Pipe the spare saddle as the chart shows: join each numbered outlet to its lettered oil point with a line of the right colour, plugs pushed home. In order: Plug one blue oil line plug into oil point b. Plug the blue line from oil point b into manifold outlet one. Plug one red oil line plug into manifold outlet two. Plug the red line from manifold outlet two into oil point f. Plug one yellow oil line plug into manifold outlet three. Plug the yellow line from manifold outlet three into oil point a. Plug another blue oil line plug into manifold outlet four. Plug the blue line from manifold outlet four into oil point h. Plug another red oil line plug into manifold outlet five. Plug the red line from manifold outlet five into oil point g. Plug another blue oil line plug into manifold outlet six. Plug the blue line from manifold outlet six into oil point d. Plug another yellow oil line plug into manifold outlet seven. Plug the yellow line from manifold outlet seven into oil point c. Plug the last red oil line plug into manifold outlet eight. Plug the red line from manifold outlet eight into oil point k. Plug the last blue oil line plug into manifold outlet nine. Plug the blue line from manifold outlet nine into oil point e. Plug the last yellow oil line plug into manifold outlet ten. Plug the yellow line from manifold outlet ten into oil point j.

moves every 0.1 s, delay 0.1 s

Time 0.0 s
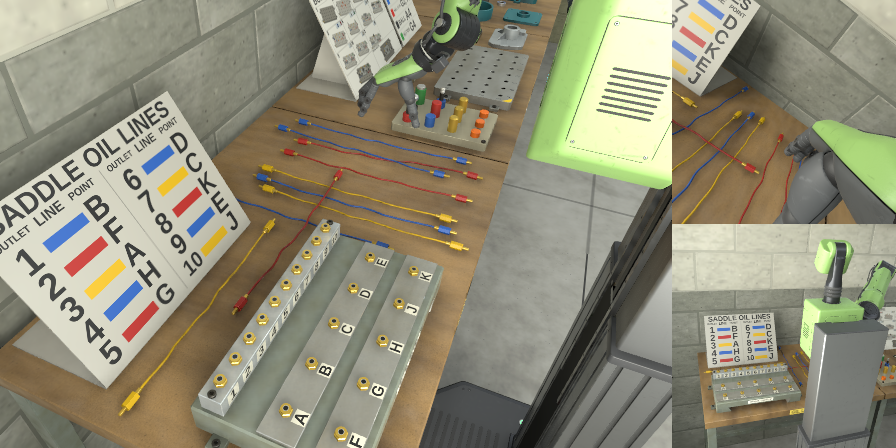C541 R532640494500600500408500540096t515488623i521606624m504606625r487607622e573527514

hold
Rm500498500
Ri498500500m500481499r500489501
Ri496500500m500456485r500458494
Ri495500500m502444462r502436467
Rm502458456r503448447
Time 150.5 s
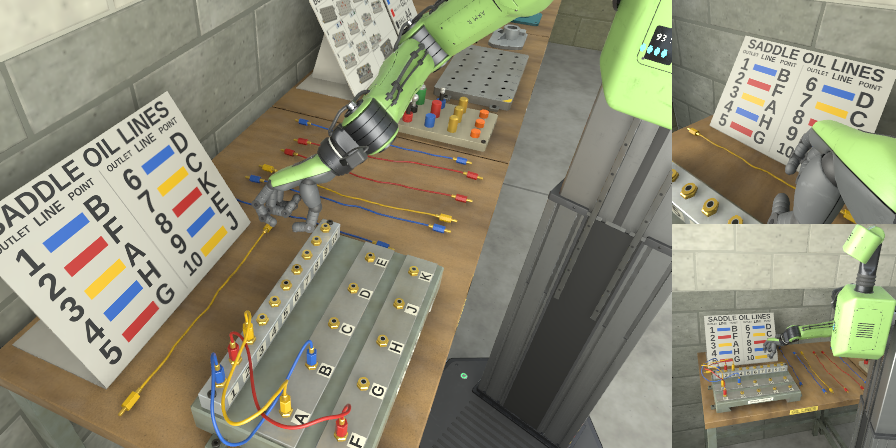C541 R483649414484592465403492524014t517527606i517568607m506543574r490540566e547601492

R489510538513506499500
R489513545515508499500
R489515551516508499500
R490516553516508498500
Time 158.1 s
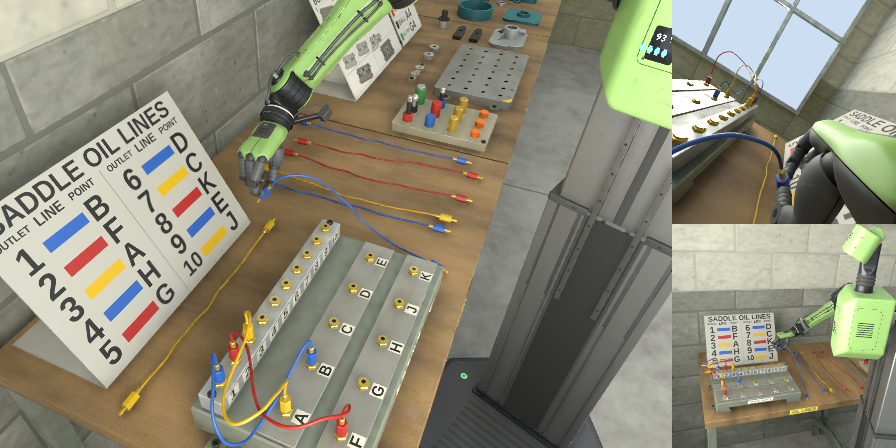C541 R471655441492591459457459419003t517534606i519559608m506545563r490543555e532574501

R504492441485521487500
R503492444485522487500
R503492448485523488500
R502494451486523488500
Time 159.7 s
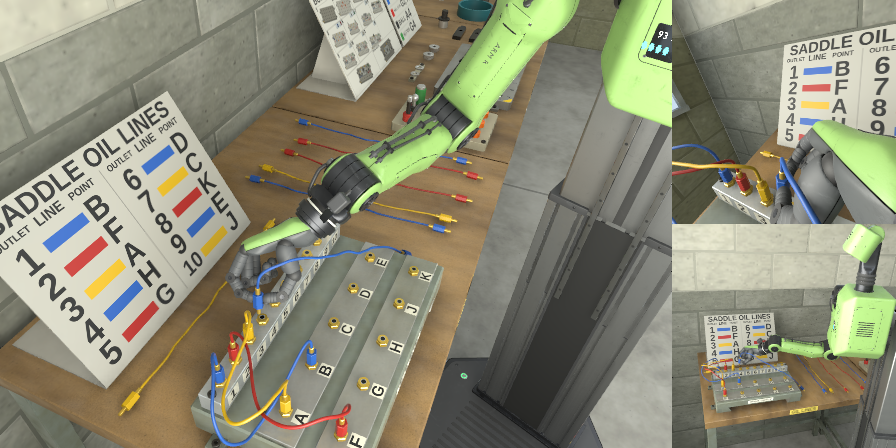C541 R476651375486573433402500520002t517534606i519559608m506545562r490543555e555623459

R500500500r500500501
hold
hold
hold
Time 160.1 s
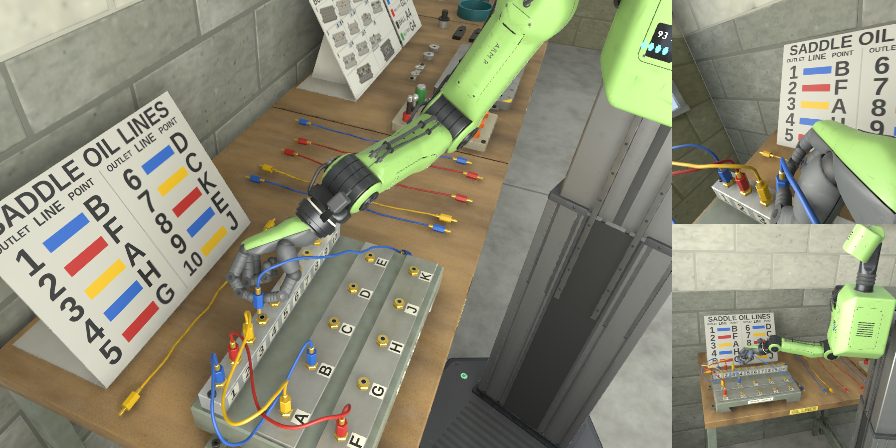C541 R476651375486573433402500520003t517534606i519559608m506545562r490543556e555623459

hold
hold
hold
hold
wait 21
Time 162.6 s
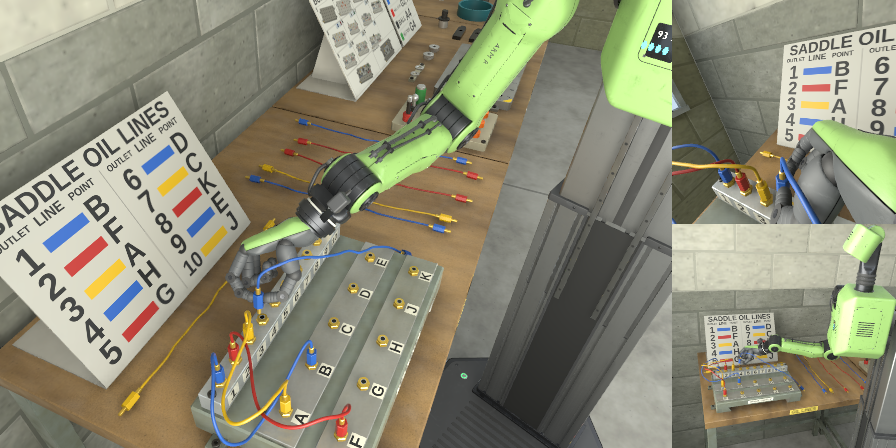C541 R476651375486573433402500520003t517534606i518559608m506545562r490543556e555623459

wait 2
R501500500505499500500
R503501500509498499500
R503501500511498499500
R502501500510497499500
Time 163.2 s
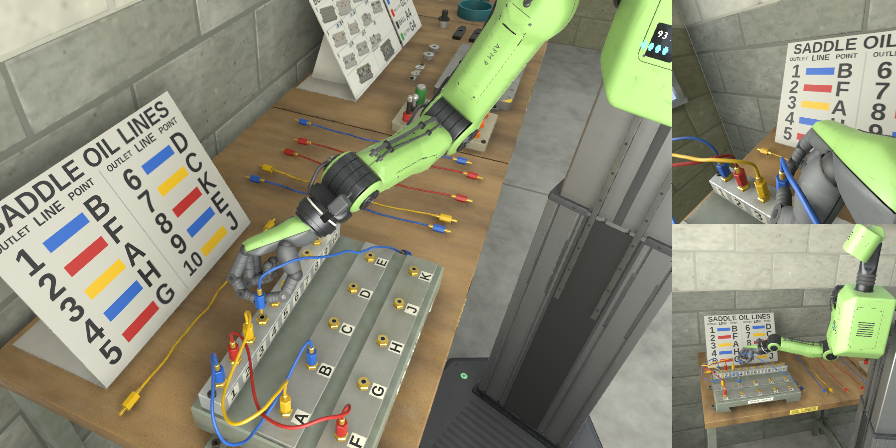C541 R477652375488578439402499518003t517534606i518559608m506545562r490543556e555623458

R501503500506498499500
R500506500
R500507500501499500500
R500506500
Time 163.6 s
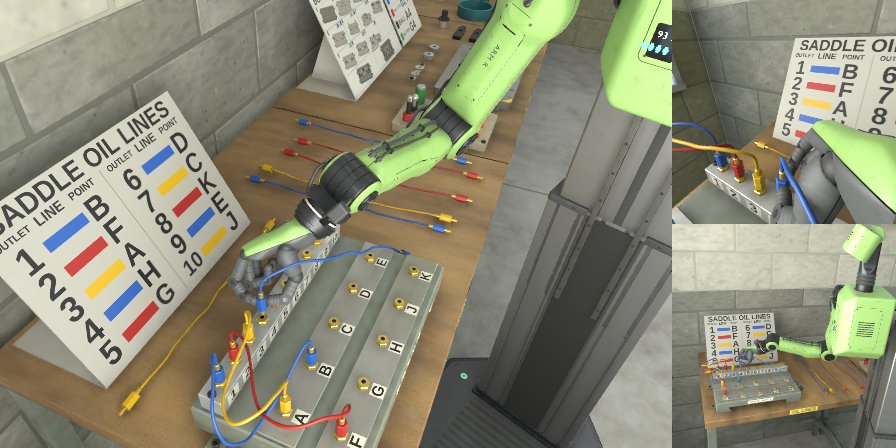C541 R477654376490583445401499516003t517534606i518559608m506545562r490543556e554623455

R501506500
R501507500
R501508500500499500500
R501510501t501512494i502487493m500500501
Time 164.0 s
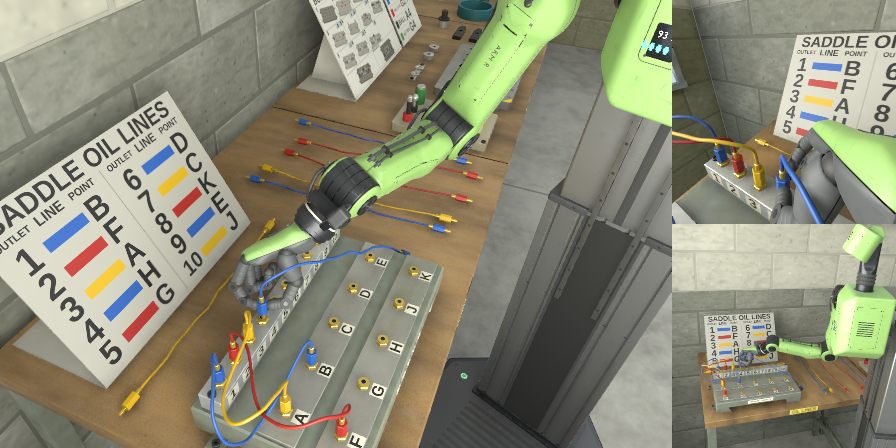C541 R477655376490583445401498515003t517534606i518559608m506545562r490543556e555624455

R501512502t502515493i503485491
R501512502t502516492i504483490
R501512501t502518490i504482488
R501510501500499500500t502519490i504481488
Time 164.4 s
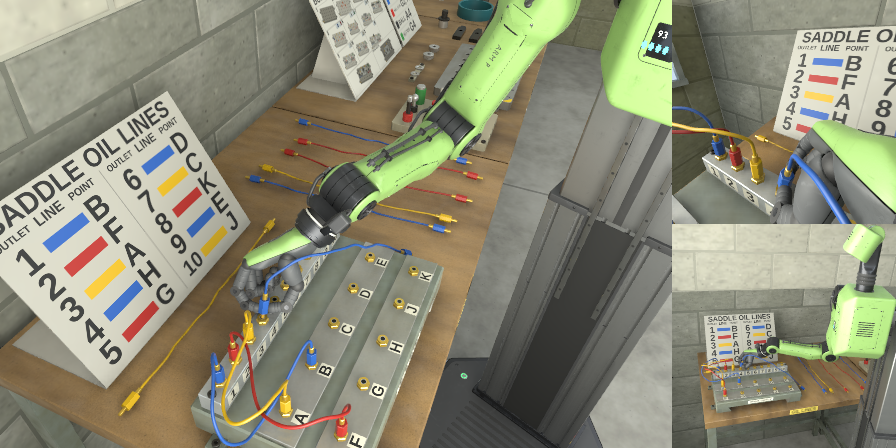C541 R478658376491583444401498514001t518535605i518558607m506545563r490543556e556624455

R501511501t502520489i504480488
R501512501
R501514501
R501515502
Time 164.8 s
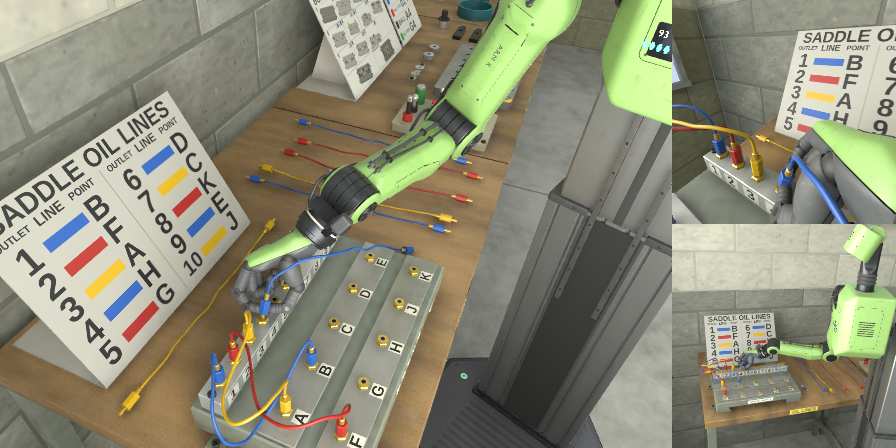C541 R478659376490582443401497513001t518536604i519558606m506545563r490543556e556624456

hold
R500513502
R499509500
R499504499
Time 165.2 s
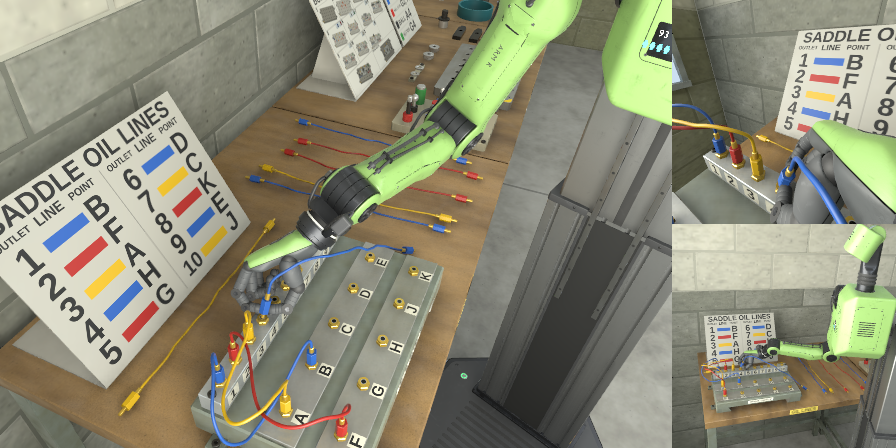C541 R478659376490582443401497513001t518536604i519558605m506545563r490543556e556624456

R498501499
R498501499501501499500
R499505499
R500509500
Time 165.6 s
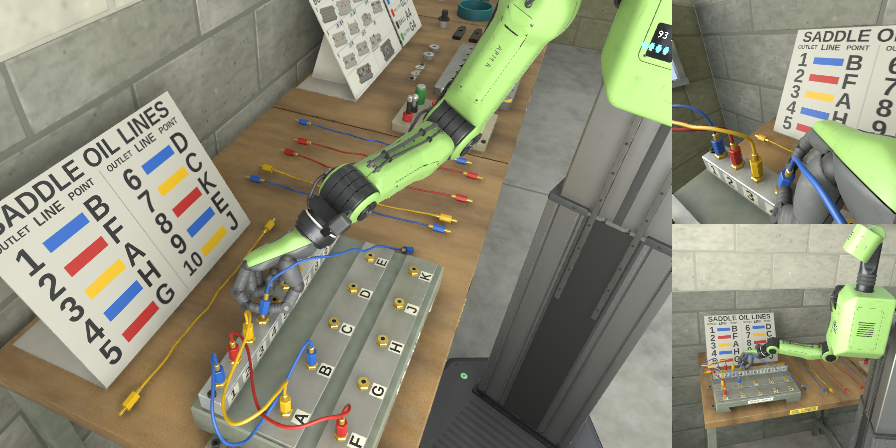C541 R478659376491583445401498514001t517536605i519558606m506545563r490543556e556624455

R500513500500499500500
R500514501
R500510500
R499506499502501498500
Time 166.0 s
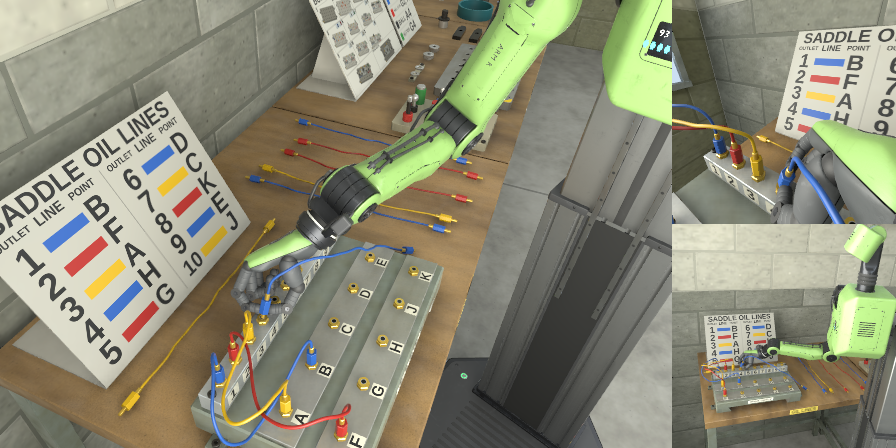C541 R478659376490582443401497512001t517536605i519558605m506545563r490543556e556624456

R499505499
hold
hold
R499500499
R499494499500501500500
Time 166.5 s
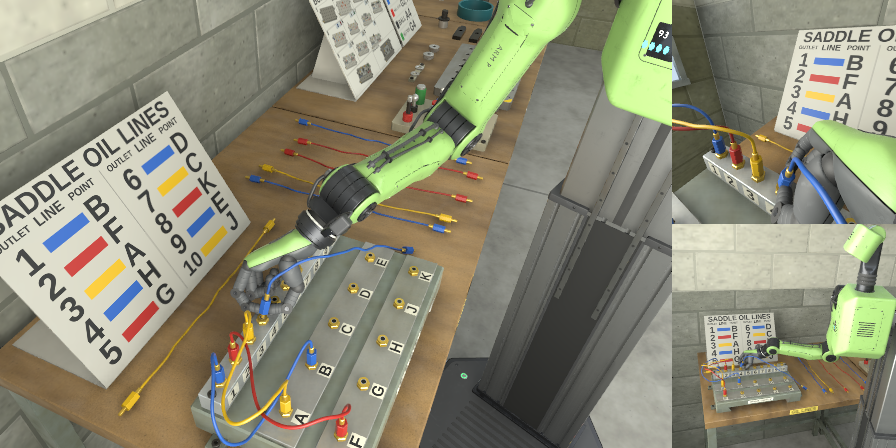C541 R478659376491583444401498513001t517536605i519558606m506545563r490543556e556624455

R499489499500501500500
R500486499
R500486500500501501500t503517491i503483490
R500487500t502512494i502487493m500500499r500500499
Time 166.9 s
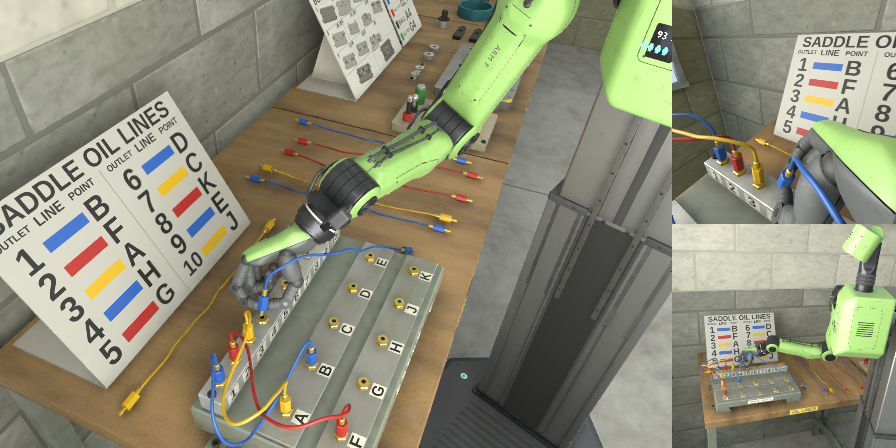C541 R478655376490583445401498514001t517536606i519558608m506545563r490543556e555624456

R500491500t502509496i502490495
hold
hold
hold
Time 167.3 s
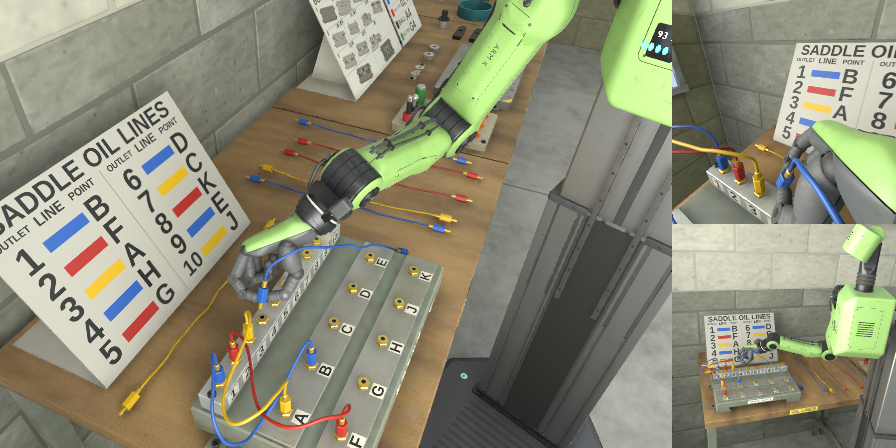C541 R477651376489583445401497515002t517535606i521558608m506545562r490543555e554623456

R500486497501500501500
R499475497502500502500
R499482509507495507500t502511495i500488494m500500501r500500501
R499498523513488511500t502510495i500489494
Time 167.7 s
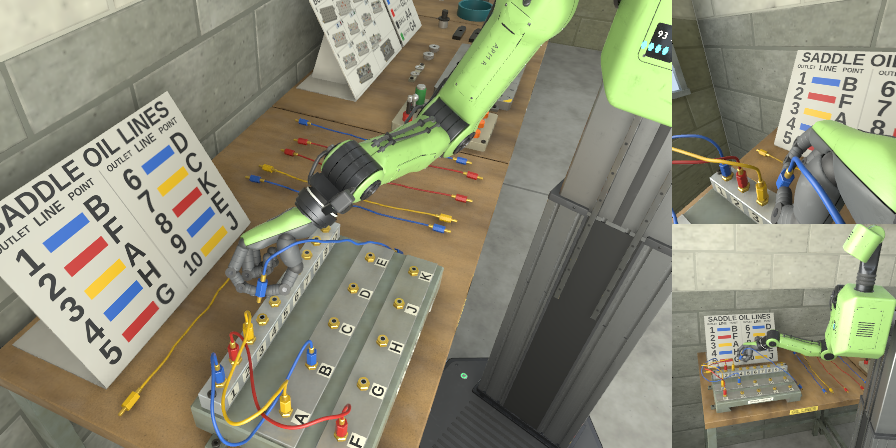C541 R477646375488583446401495515002t517535606i521558608m506545562r490543555e552623456

R499506532516484514500t502511494
R497507533516483515500t502510495
R496507532516483514500t502511494i501488493
R495506531517483514500t502513493i502486492
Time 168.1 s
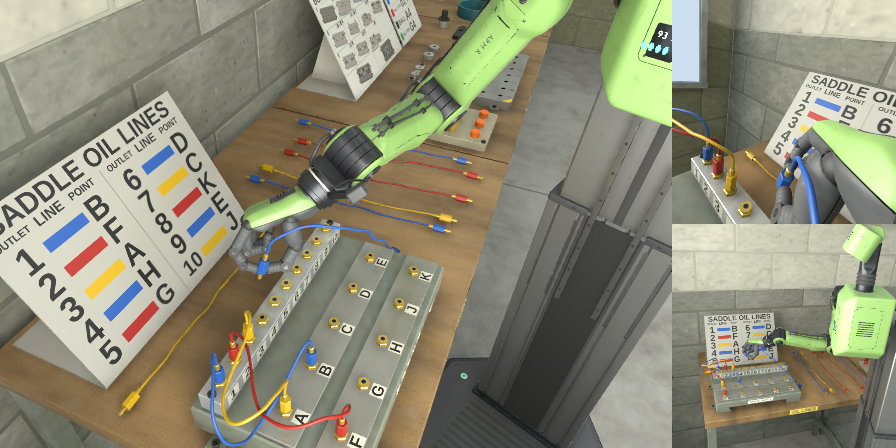C541 R476647388481590461403476491002t517535606i520558608m506545563r490543556e551617470

R494506531517482513500t502515492i502485490
R494506531517482512500t501511495i502488494
R496509533517481511500
R497512534518480510500i502489494
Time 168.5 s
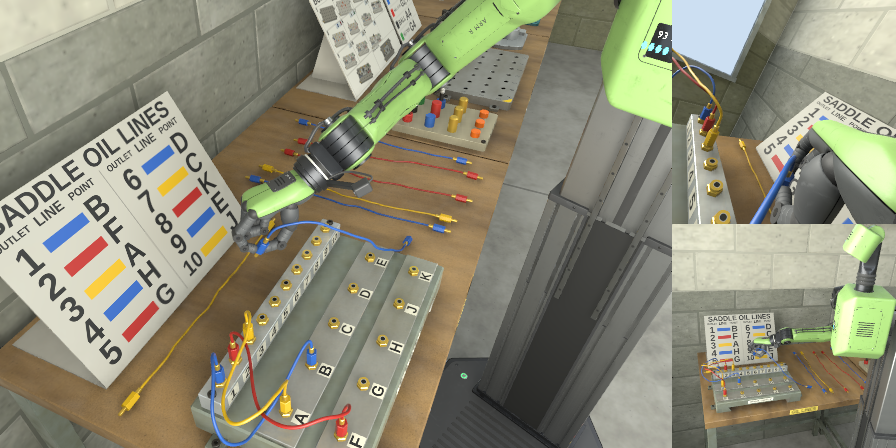C541 R473650402471593478416464459002t517535606i518558608m506545563r490543556e546605486

R499515535518480509500t501510495
R501518536517479507500
R503521539516478506500
R505522543516478504500
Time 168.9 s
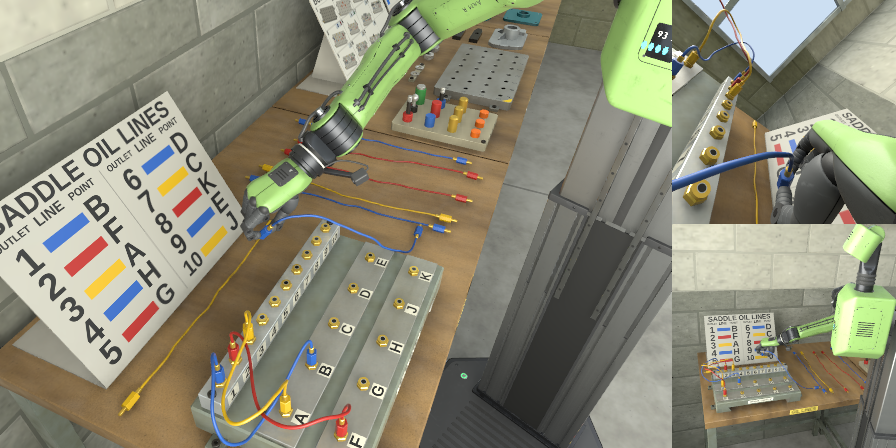C541 R472656417463592492439469427002t517535606i518558609m506545563r490543556e542591497

R507522546516477503500
R509523549515476502500
R513523551513476502500t502511495
R518522552512476503500
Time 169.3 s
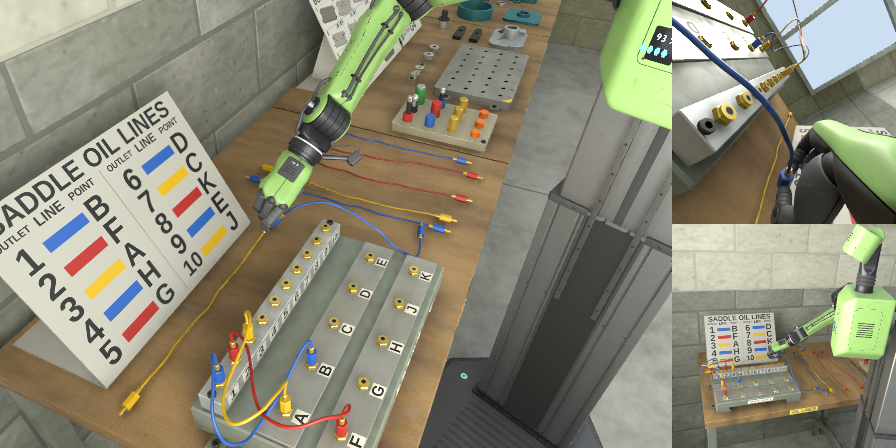C541 R474666437458591500469486406002t517535606i518558609m506545563r490543556e537578503

R523520547510478504500t501510495
R526518539507480505500
R524515524503485506500
R519512512501491506500
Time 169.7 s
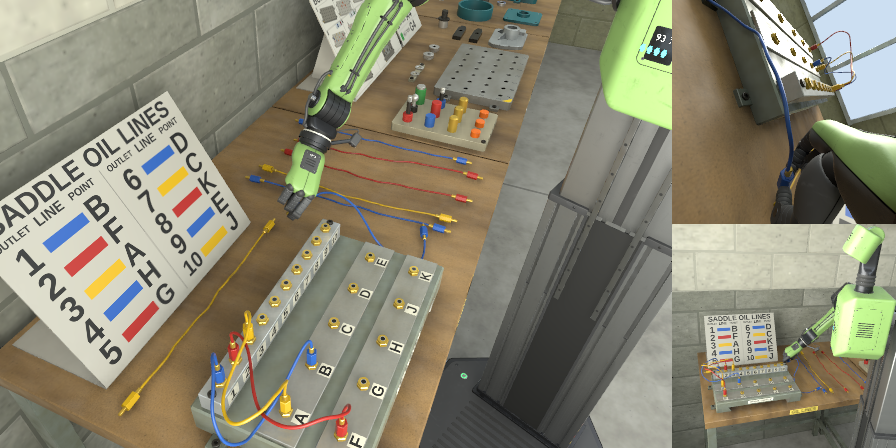C541 R483675457453588498503499400002t517535606i518558609m506545563r490543556e539573506

R510512504500498506500
R503513502500503506500
R501514500500505506500
R501513499500504505500
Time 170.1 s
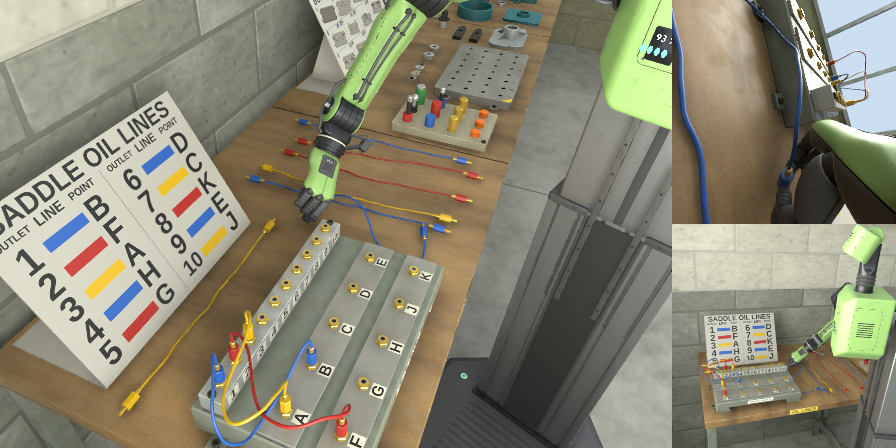C541 R488680460445584495509500400002t517535606i518558609m506545563r490543556e547580507

R501508499t502511495
Rt503514494i502487493
R499503500500501500500t504516493i503486493
Rt504518491i502484491
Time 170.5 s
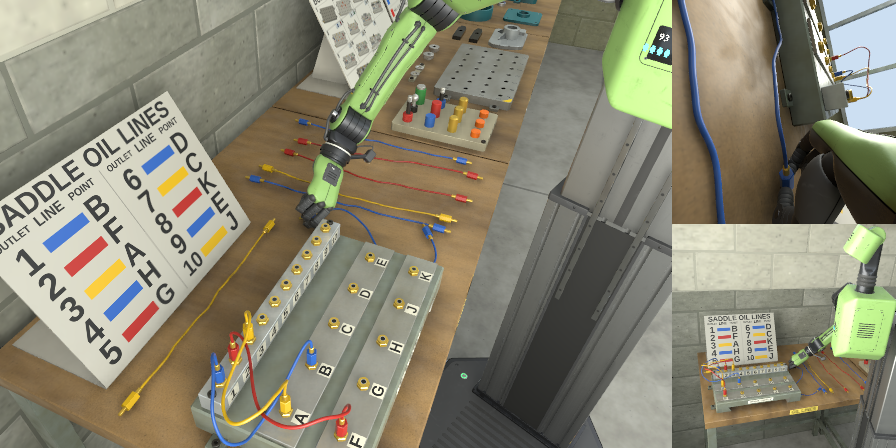C541 R488683460441581497506500400001t516535605i520557607m506545563r490543556e551585506

Rt505519490i500484491
Rt505521488i503481489
hold
hold
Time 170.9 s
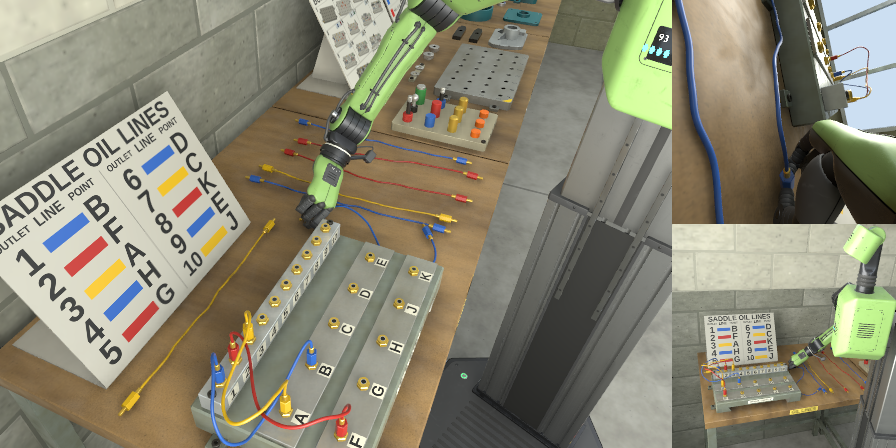C541 R488683459441581496506499400001t515535605i519556606m506545563r490543556e551585506

R499501502501500499500t505517491i503485491
R499499503t502507497i501494497
Rt500499500i500500499
R499499501500500500500t500498500i500501500
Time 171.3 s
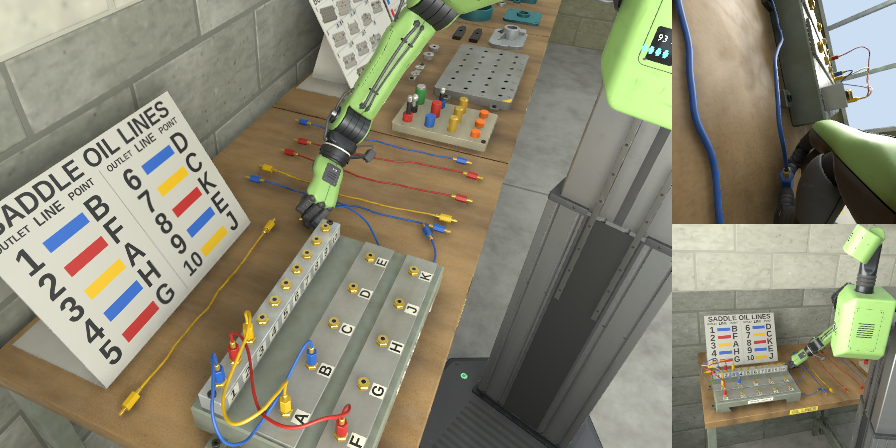C541 R488683460442581497506500400001t515535605i519557607m506545563r490543556e550584506

Rt500496501i500502499
Rt500495501i500503500
Rt500488500i498512500m500499505r500498504
Rt500484502i497520502m500499506r500499505
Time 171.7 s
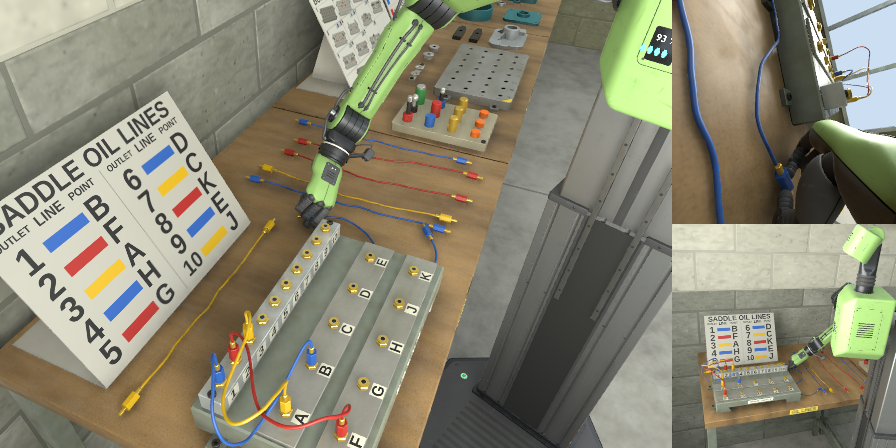C541 R488683460442582497506500400007t514531606i519560606m506545563r490543556e550584506

Rt498483507i497520507m500500506r500499505
Rt500489506i498513507m500500506r500499505
Rt500494505i499507506m500499505r500499505
Rt502496502i500506504m500499504r500499504
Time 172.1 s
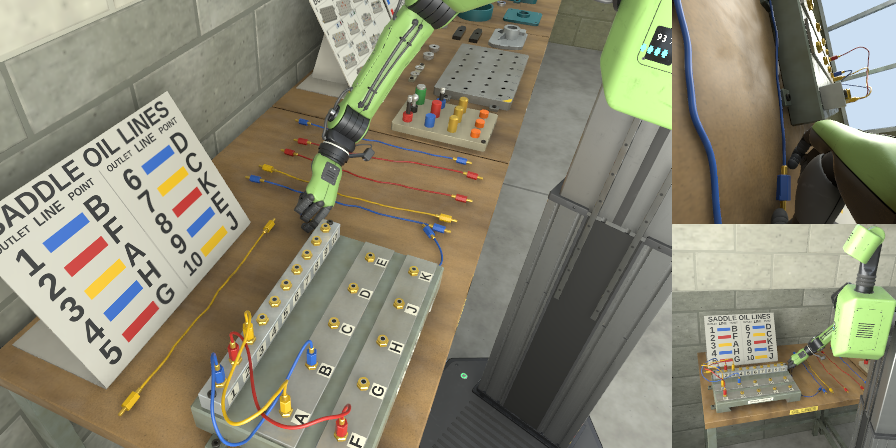C541 R488682460442581496506500400032t513514611i515578611m506545570r490542562e550584506

Rt502496502i500507503
Ri500508503m500500501r500499501
Ri500509503m500500501
Rt503496502i500510503
Rt504496502
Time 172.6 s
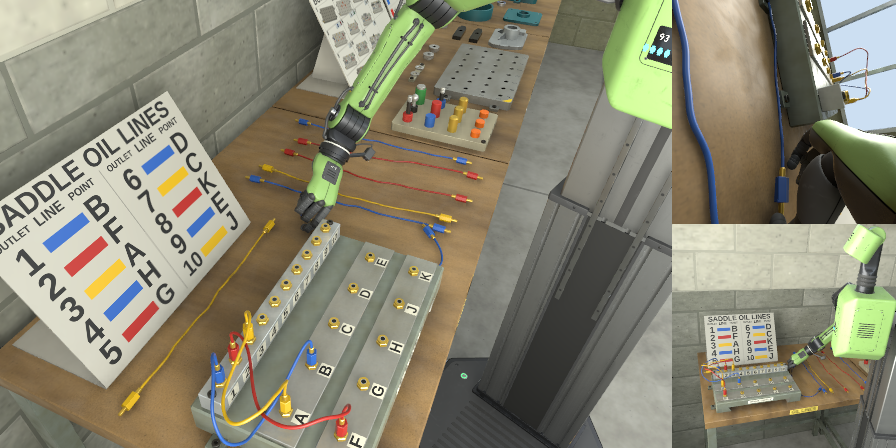C541 R488682459442581496507499400035t513512613i515580614m506543574r490540566e550584506

Ri500510503
R499500503501500499500i501510502
R499495503501498496500t504496502
R499487502501495493500t504496501
R499478501500492490500t501500500i500497499
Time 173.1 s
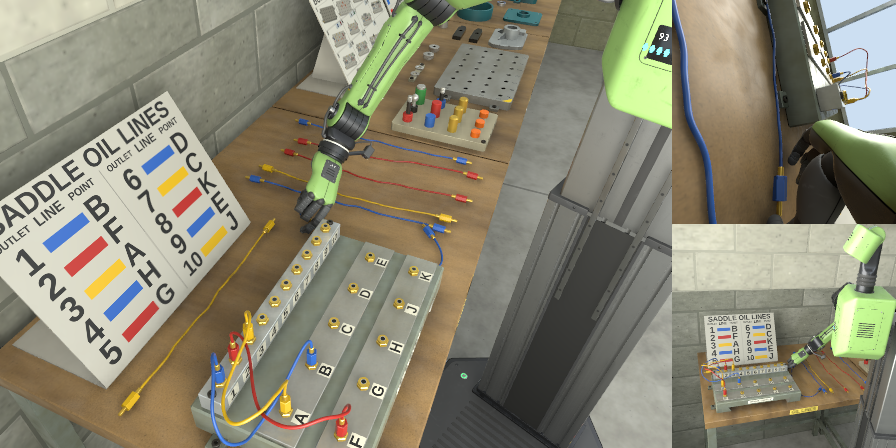C541 R488681460444583496508500400042t515509615i515590616m506544574r490540566e548581507

R500473500496489489500t499502498i500493498
R500472500491487489500
R500478500491489491500i500496499
R500489501t499501500
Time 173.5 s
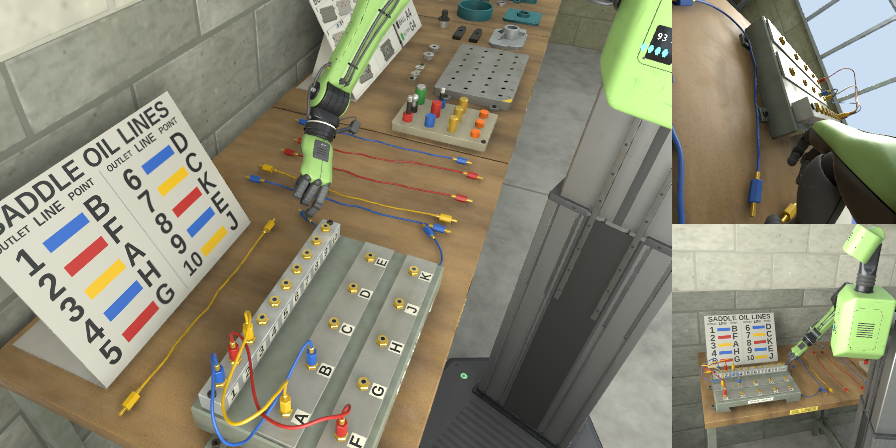C541 R488671459459589483522492403039t516510613i515585615m506544574r490540566e536569506

hold
R501499500
R501499499500500500500
R499501500501503498500t501507493i501491493
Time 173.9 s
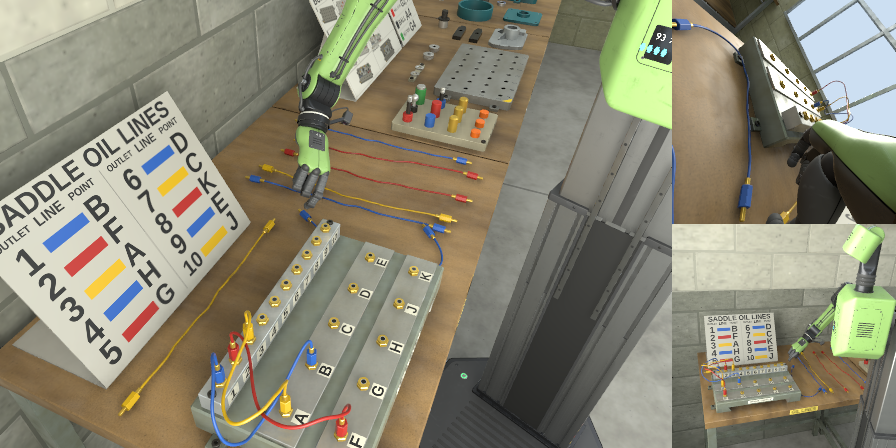C541 R488668460463590478527487404037t515511613i515583614m506544574r490540566e534567505

R498504501504508495500t502512493i502488493
R497506501507513492500i502489495
R497507501508518490500t501508498i501494499
R497507502509522489500t500502499i500495500
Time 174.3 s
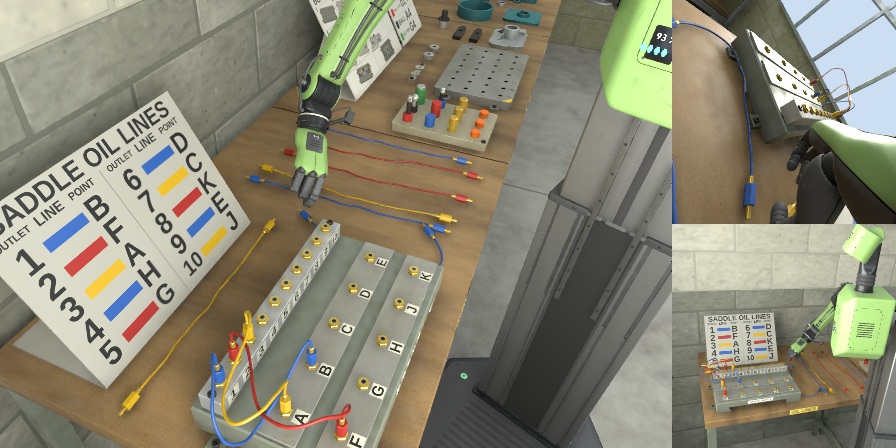C541 R488670460468594486515491402022t517521607i517572608m506544574r490540566e533566505

R497507502509524490500
R497506502508526492500
R497505503507527493500t500503500
R499504503506527494500t500501500i500498499
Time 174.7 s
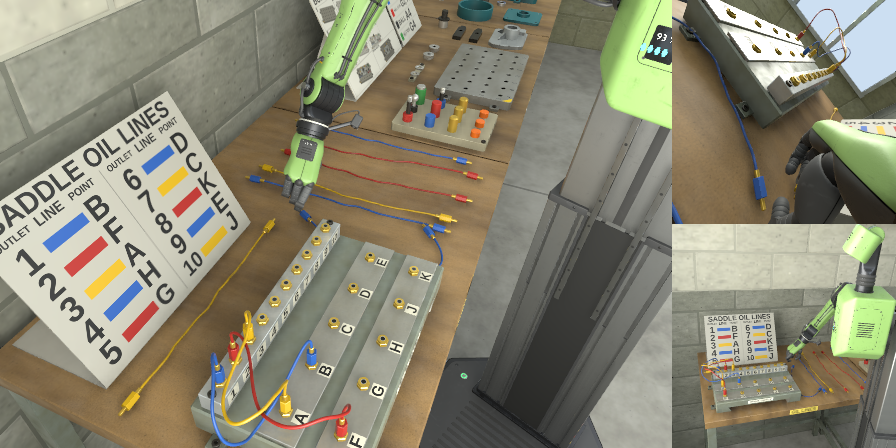C541 R487673462481598508480504402017t517523606i517568608m506544574r490540566e530563504

R499503503504528496500t500504499i501494498m500500498r500500498
R499501502503527498500t501500500i500499500m501500500r500500501
R500499501501525499500t501501501i500502501m500500501r500500501
R501499501500522500500m500500501r500500501
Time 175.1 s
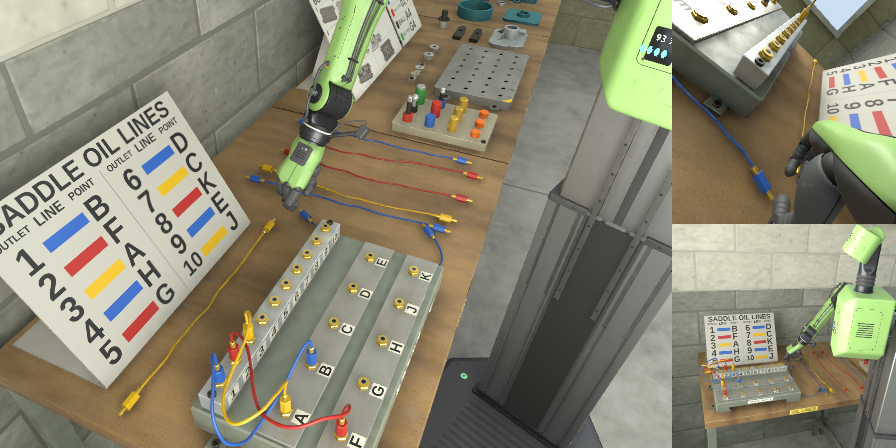C541 R487674464493598520443512419012t517526606i518564607m506543573r490540565e529562503

R501499501500517500500
R501500501500511500500
R500500500
hold
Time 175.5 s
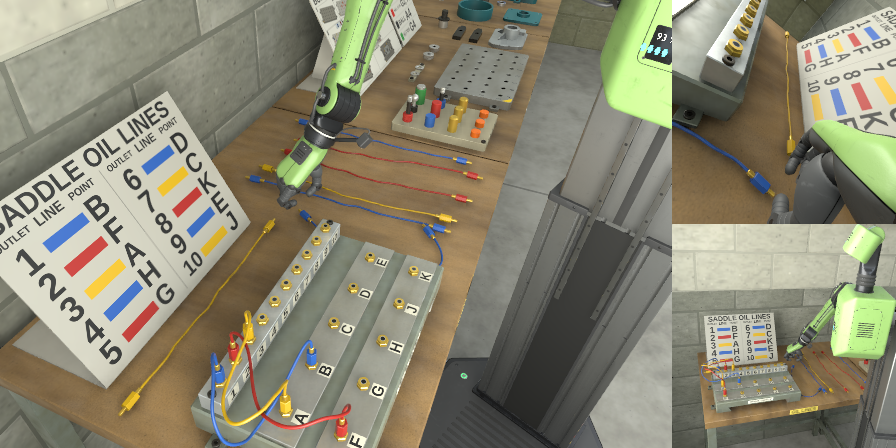C541 R487674464499598521424512436014t517526607i517568608m506543574r490540566e530562504

hold
hold
R503504498499500501500
R505508496497499502500
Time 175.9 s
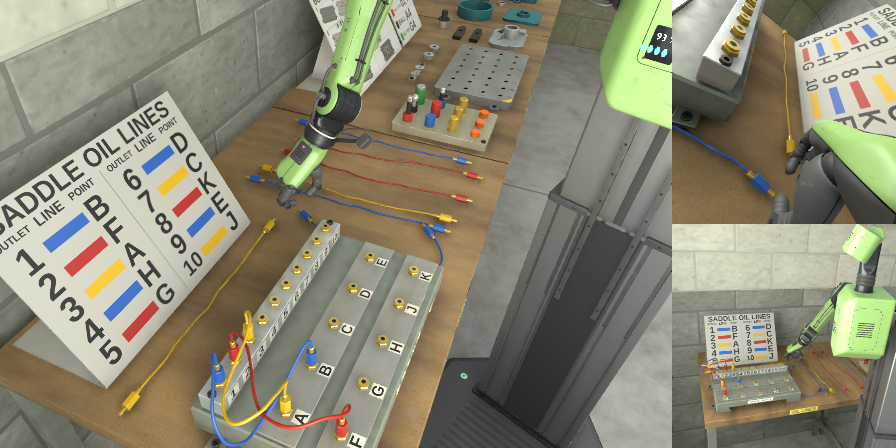C541 R487674464499598520423512437014t517526607i517568608m506543574r490540566e530562504

R506511495496499503500
R505513494496499504500
R504515493497499504500
R502515494497500504500
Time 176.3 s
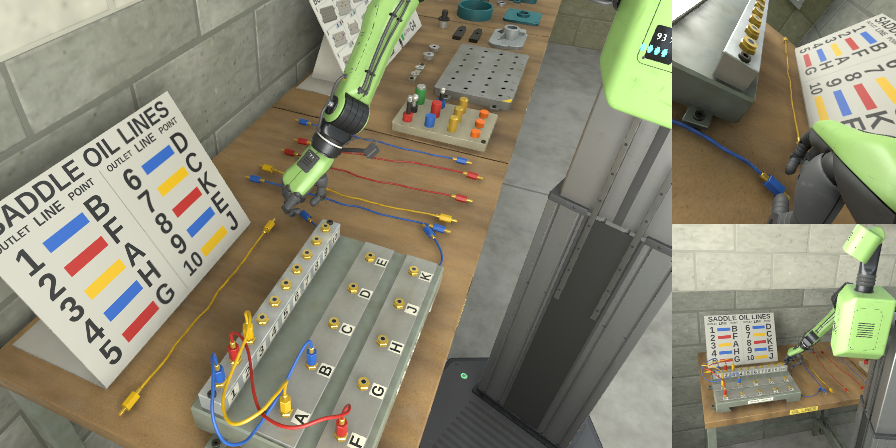C541 R489679462494599515424505435014t518526607i517568608m506543574r490540566e539572507

R501513497498500503500
R500511500499500502500
R500507500
hold
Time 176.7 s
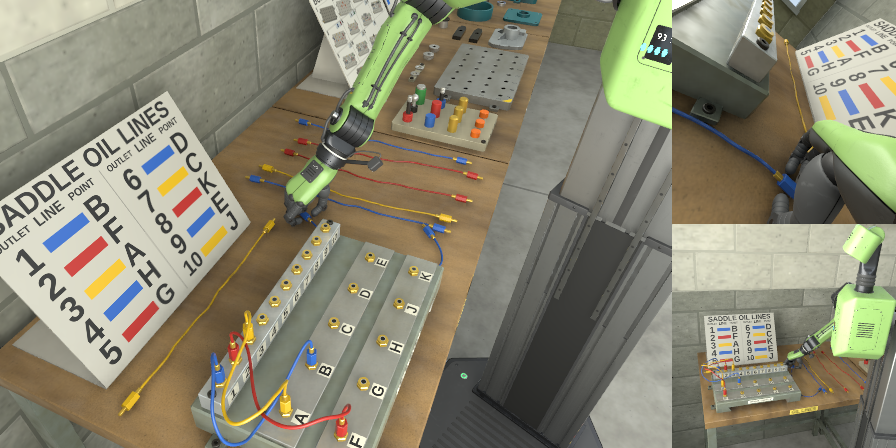C541 R489684461489599512424500435014t517526607i518567607m506543574r490540566e547582506

hold
Rt500504500i500497501
R500503500500500500500t500505500i500496501
hold
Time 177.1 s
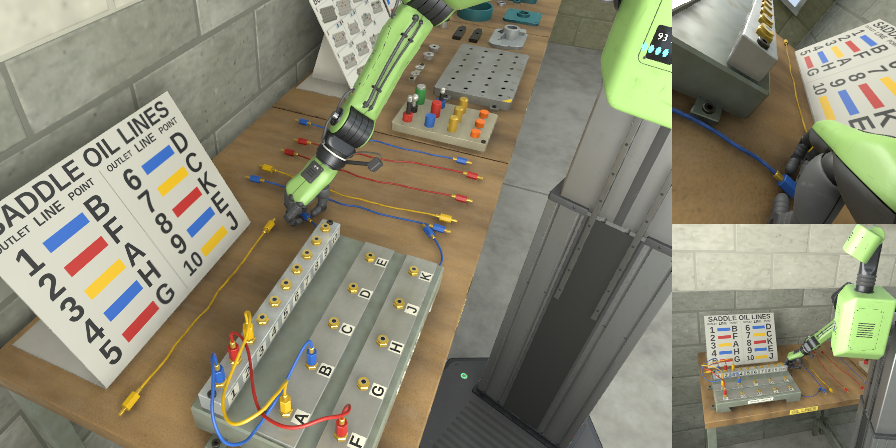C541 R489684461489599512424499435012t517528606i517566607m506543574r490540566e548582506

Ri500496501
Ri501496501
R501503502t501502500
Rt501502500i500496501
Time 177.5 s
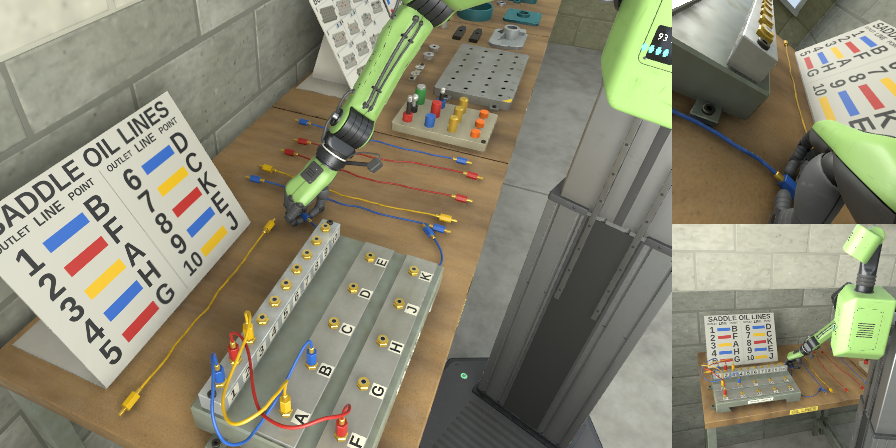C541 R489684460489599512424499435006t517531606i518562607m506543574r490540566e548583506

Rt501503500i500496501
Rt500499500i499501501
Rt500501499i500499500m500500499r500500499
Rm500500497r500500497
hold
Rm500500497r500500497
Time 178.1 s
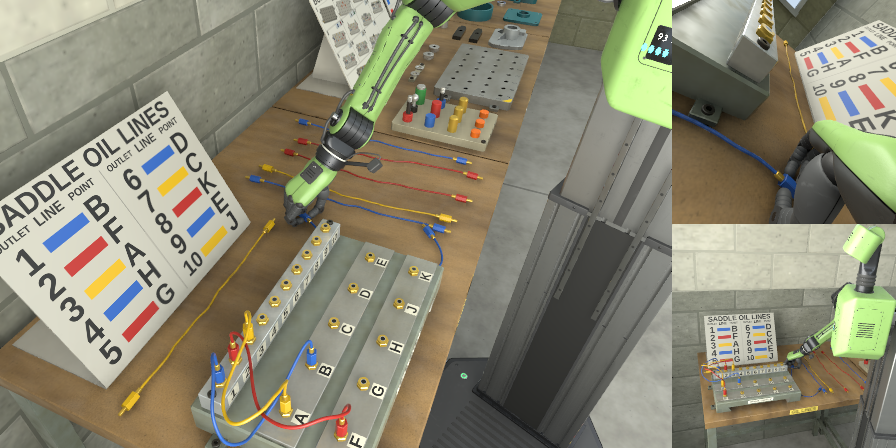C541 R489684460489599512424499435005t517532605i518561606m506543573r490540565e548583506

hold
Rm500500497r500501498
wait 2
R502502503503495501500
R502503502506489503500
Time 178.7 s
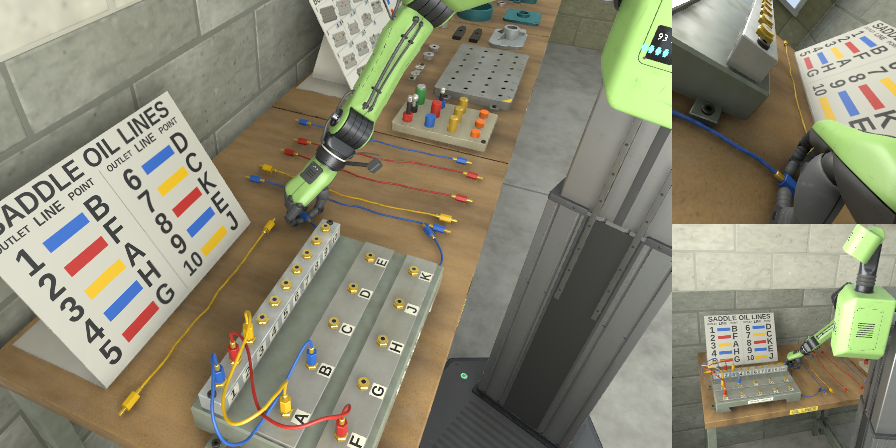C541 R489684460489599512424499435004t517533605i518561606m506543568r490541561e548583506

R502503502507483505500
R503503502506479506500
R503503502506476507500
R503503502506475508500
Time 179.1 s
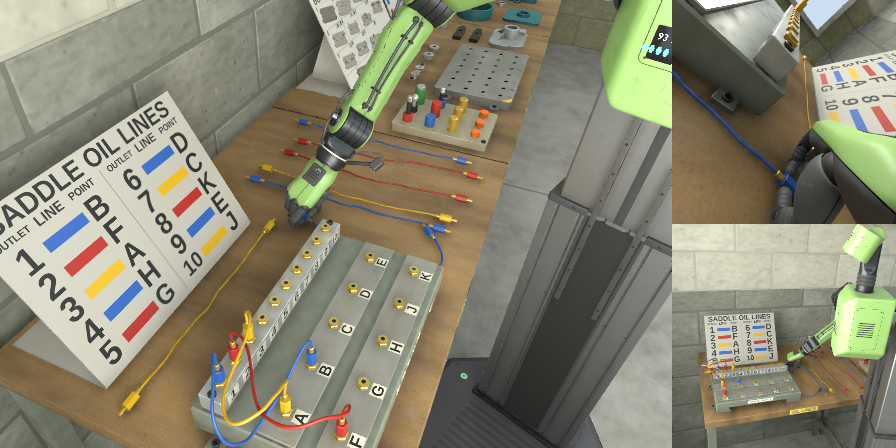C541 R489684460478596515440499420004t517533605i518561606m506543568r490541561e548583506

R503503503506475510500
R503503503505475511500
R503503503504476512500
R503503504504476513500
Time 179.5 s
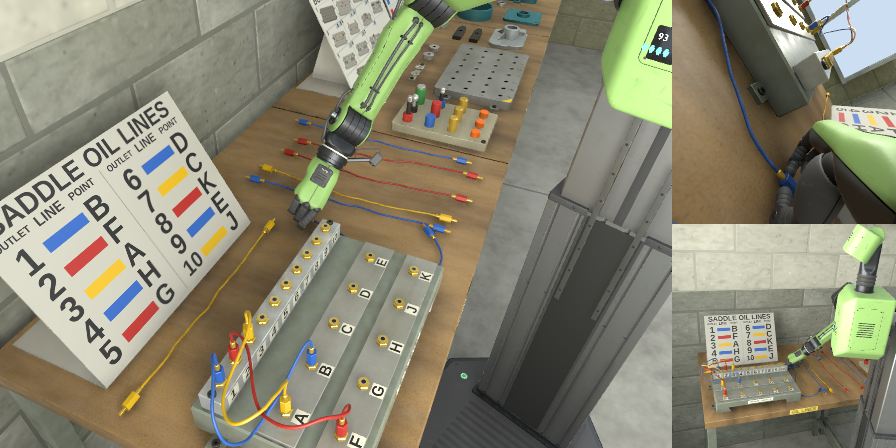C541 R488684460459591510473499404004t517533605i518561606m506543568r490541561e549583506

R503504504503477515500
R503504504501478517500
R503504504499481517500
R503504505499484517500
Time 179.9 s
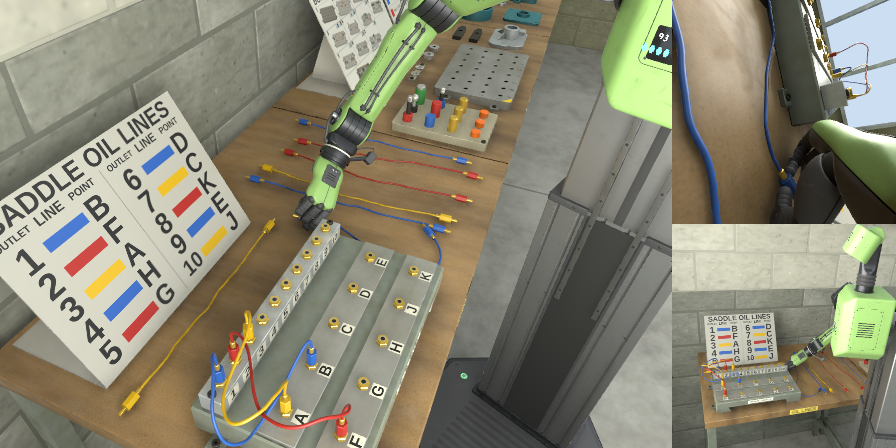C541 R488683459439579495507499400004t517533604i518561606m506543568r490541561e552586506

R502504505499487516500
R502504504498491513500
R502504504499495508500
hold
